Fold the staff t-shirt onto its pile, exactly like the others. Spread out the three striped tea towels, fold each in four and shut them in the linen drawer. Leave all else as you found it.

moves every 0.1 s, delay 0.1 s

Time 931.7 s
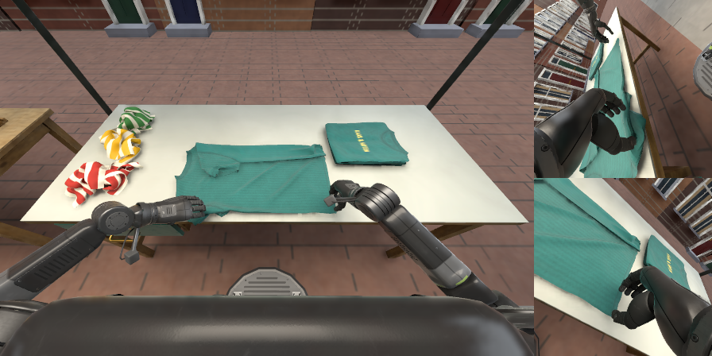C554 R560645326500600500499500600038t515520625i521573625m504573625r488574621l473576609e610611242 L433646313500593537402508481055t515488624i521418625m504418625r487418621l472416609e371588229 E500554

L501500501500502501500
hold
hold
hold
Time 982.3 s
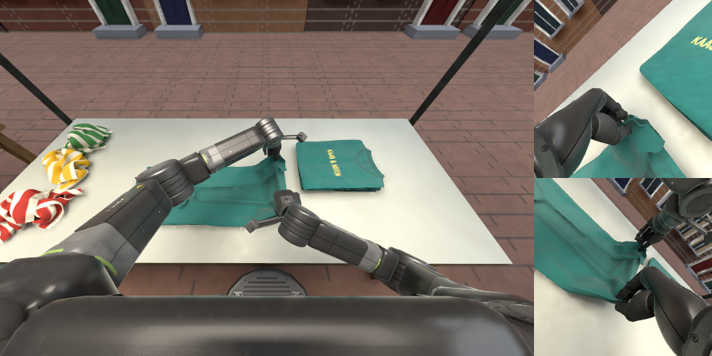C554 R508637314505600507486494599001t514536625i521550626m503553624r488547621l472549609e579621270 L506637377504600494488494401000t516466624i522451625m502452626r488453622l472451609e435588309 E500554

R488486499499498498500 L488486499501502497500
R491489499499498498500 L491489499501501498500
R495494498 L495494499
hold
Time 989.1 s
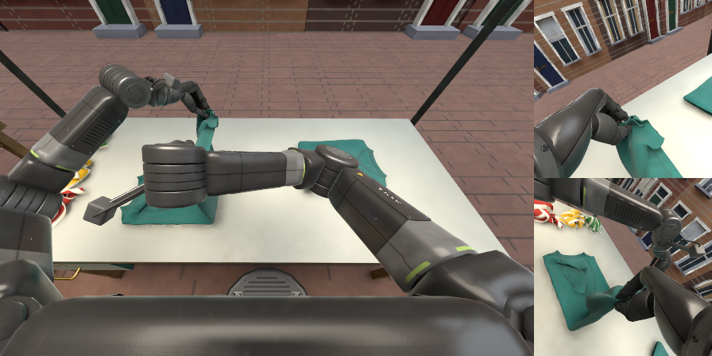C554 R450586312493597521443479579001t514536625i521551626m503553624r488547621l472549609e534578310 L450587378538591517482525405000t516466624i521450625m502452626r488453622l472451609e383575286 E500554

R508499500 L508499501 B499506500
R509498500 L509499500 B499507500
R510499500 L510498500e503497504 B499508500
R510499501 L510498500 B499509500
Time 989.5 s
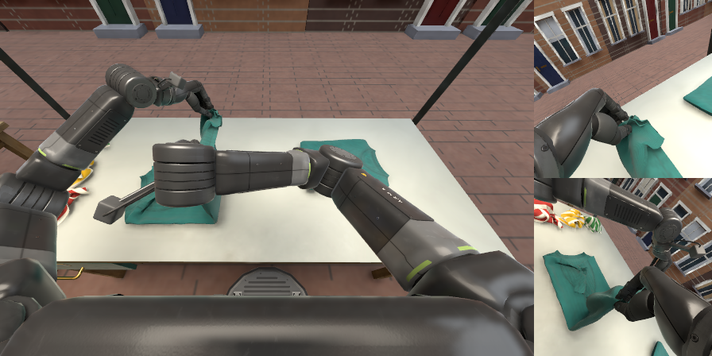C554 R453586312493597521443479579001t514536625i521551626m503553624r488547621l472549609e536579311 L452587378538591517482525405000t516466624i521450625m502452626r488453622l472451609e385575288 E500554

R510499500 L509498501 B499509500
R511499500 L511499501 B498510500
R513499501 L512499501 B498510499
R513498501 L513499500 B498511499
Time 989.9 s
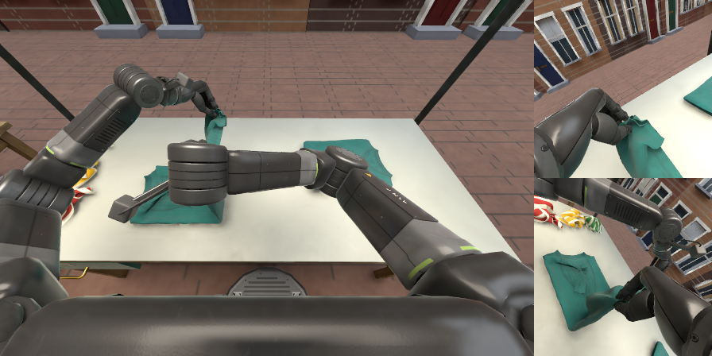C554 R457587313493597521443479579001t514536625i521551626m503553624r488547621l472549609e540580311 L456587379538591517482525405000t516466624i521450625m502452626r488453622l472451609e387575290 E500554

R513499501 L513499501 B498511500
R514499501 L514499501 B498512500
R514499501500499499500 L514499501 B498512500
R514499501 L515498501 B498513500
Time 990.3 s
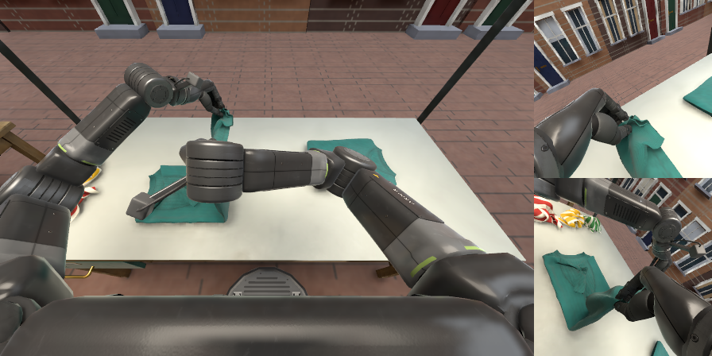C554 R462587314493597521443479579001t514536625i521551626m503553624r488547621l472549609e545581312 L462587380538591517482525405000t516466624i521450625m502452626r488453622l472451609e390576293 E500554

R515499501500500500500 L515498502 B498514500
R516499501 L515498502 B498514500
R516499501 L516499501 B498514500
R516499501 L517498501 B497514500
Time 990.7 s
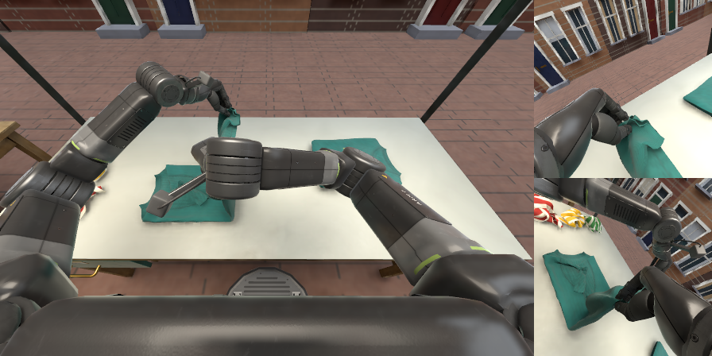C554 R468587315493597521443479579001t514536625i521551626m503553624r488547621l472549609e551582312 L468587381538591517482525405000t516466624i521450625m502452626r488453622l472451609e394576296 E500554

R517499502 L517498501 B497515500
R517498501 L517498501 B498515500
R517498501e517499500 L517499502 B498515500
R518499502e519499500 L518500503 B497516499
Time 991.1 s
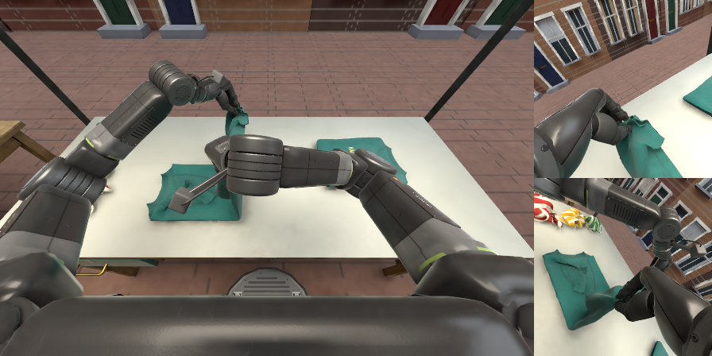C554 R475587316493597521442479579001t514536625i521551626m503553624r488547621l472549609e557583312 L475587382538591517482525405000t516466624i521450625m502452626r488453622l472451609e398577300 E500554

R518499502 L518499502 B497516499
R518499501 L518498501 B497516500
R519499502 L518498501 B497517500
R519499502 L519499502 B497517500
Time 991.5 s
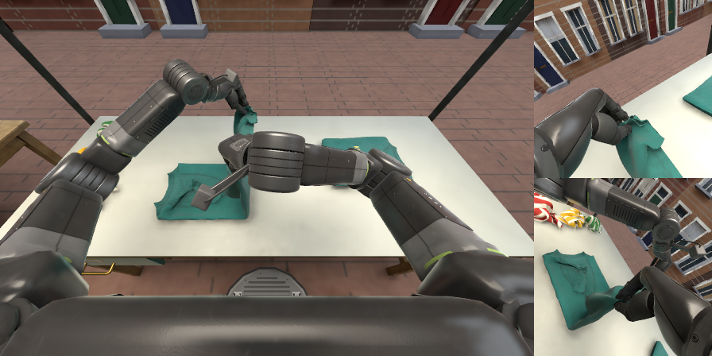C554 R482587317493597521443479579001t514536625i521551626m503553624r488547621l472549609e565583310 L482587383538591517482525405000t516466624i521450625m502452626r488453622l472451609e403577303 E500554

R518499502 L518499502 B498517500
R518499502 L519498502 B498517500
R519499502 L519498502e513496508 B497517500
R519499501 L519499502 B497517500
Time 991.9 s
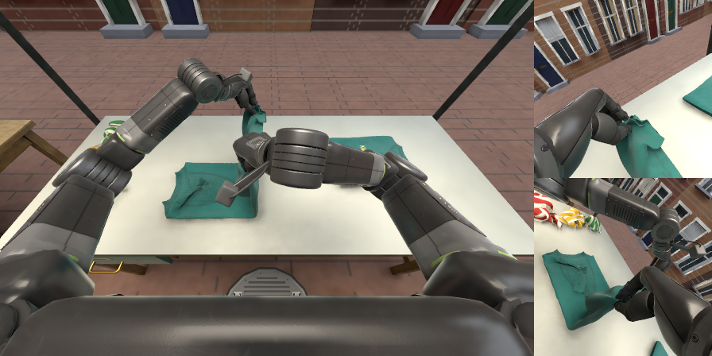C554 R489587319493597521443479579001t514536625i521551626m503553624r488547621l472549609e573584308 L489587385538591517482525405000t516466624i521450625m502452626r488453622l472451609e409577306 E500554

R519499501 L519498501 B497517500
R519499502 L519498502 B497517499
R519499502 L519499502 B497518499
R519499502 L519499502 B497518500
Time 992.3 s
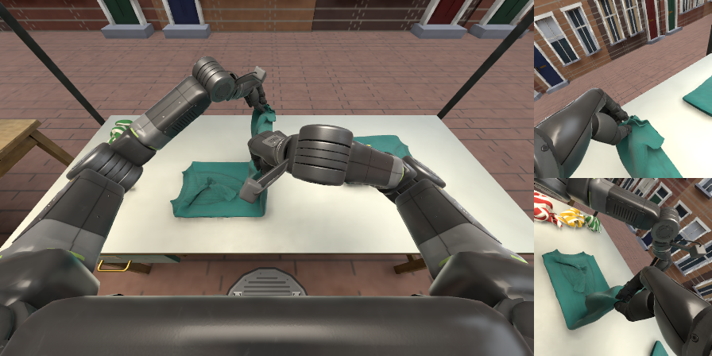C554 R497587320493597521443479579001t514536625i521551626m503553624r488547621l472549609e581585305 L497587386538591517482525405000t516466624i521450625m502452626r488453622l472451609e415576309 E500554

R518499502 L517499502 B497517500
R518499502 L518498502 B497517500
R518499501 L518499502 B498516500
R517499501 L517499502 B498516500
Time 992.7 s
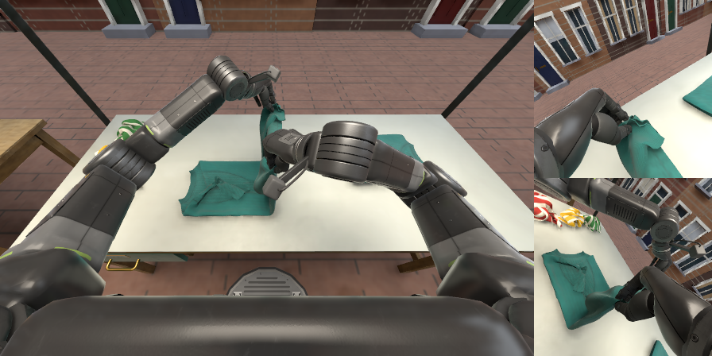C554 R505587321493597521443479579001t514536625i521551626m503553624r488547621l472549609e590585301 L504587387538591517482525405000t516466624i521450625m502452626r488453622l472451609e422576311 E500554

R518499502 L518499502 B497516500
R517499502 L517498502 B497517500
R517499501 L516498501 B497517500
R515499501 L515498501 B497516499
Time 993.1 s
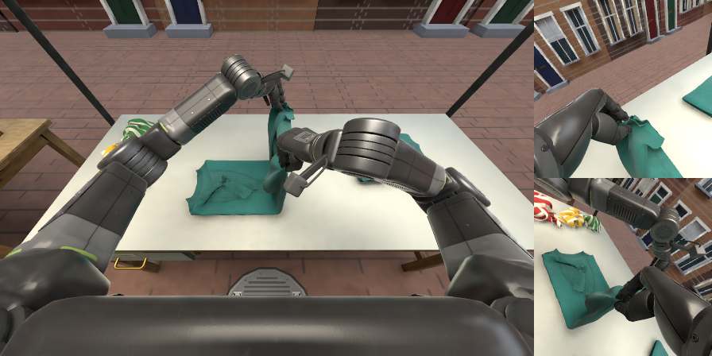C554 R511587322493597521443479579001t514536625i521551626m503553624r488547621l472549609e596584298 L511587388538591517482525405000t516466624i521450625m502452626r488453622l472451609e427575312 E500554

R515499502 L515499501 B498515499
R516499502 L516499502 B498515500
R516499502 L516499502 B497515500
R515499501 L515498502 B497514500
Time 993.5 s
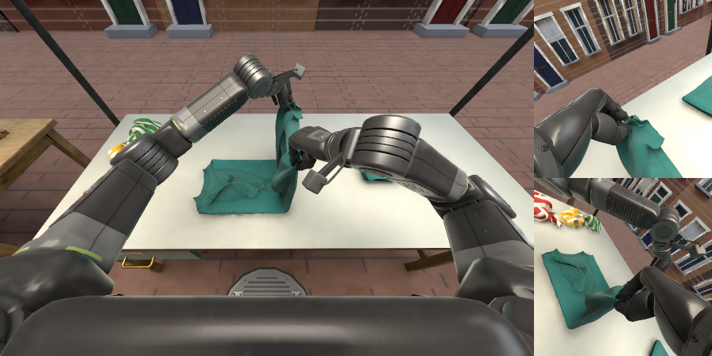C554 R519587324493597521443479579001t514536625i521551626m503553624r488547621l472549609e605583291 L518587390538591517482525405000t516466624i521450625m502452626r488453622l472451609e434574314 E500554

R513499500 L514498500e513494503 B498514500
R513499501e516493487 L513499501 B498514500
R513499502 L512499502 B498513500
R512498502 L512498502 B498512500
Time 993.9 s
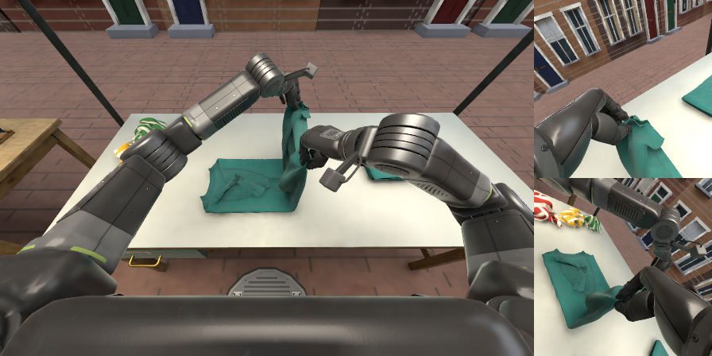C554 R525587325493597521443479579001t514536625i521551626m503553624r488547621l472549609e611581285 L524587391538591517482525405000t516466624i521450625m502452626r488453622l472451609e439572315 E500554

R513499501 L513499501 B498512500
R512499500 L512499500 B498512499
R511499500 L510498500 B498511499
R510499501 L510498500 B498511500
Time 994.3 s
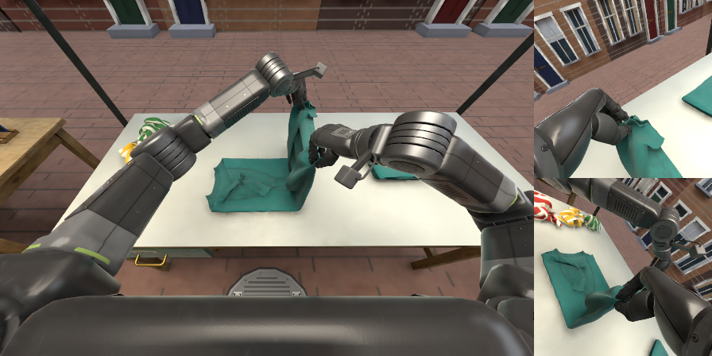C554 R530587325493597521443479579001t514536625i521551626m503553624r488547621l472549609e616580281 L529587391538591517482525405000t516466624i521450625m502452626r488453622l472451609e444571315 E500554

R509499501 L509499501 B498510500
R508499501 L509499501 B499510500
R509499500 L508498501 B499509500
R508499501 L508498501 B499508500
